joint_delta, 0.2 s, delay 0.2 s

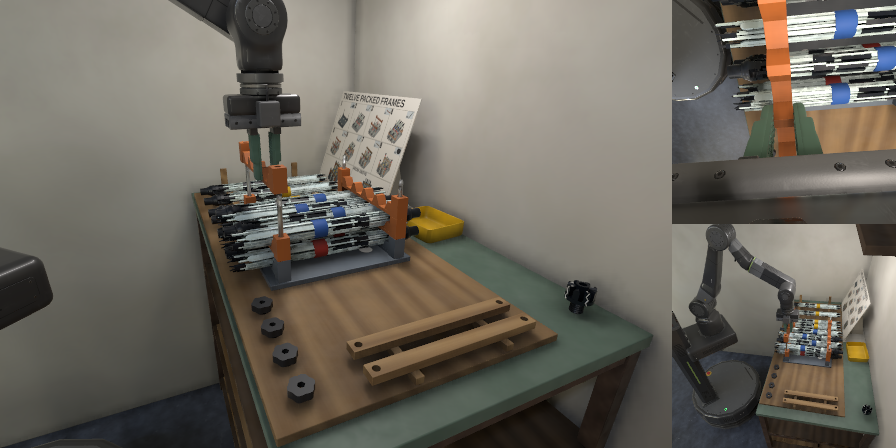R joints 45 37 83 0 60 -90, 377 -403 191, 0 0 -100, 72 -70 0, 17. Torso joints 443. Base. Camera -151 -734 343, 87 34 -37, 37 -93 1

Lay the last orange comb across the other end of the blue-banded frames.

R500509505502485499483 B500500500
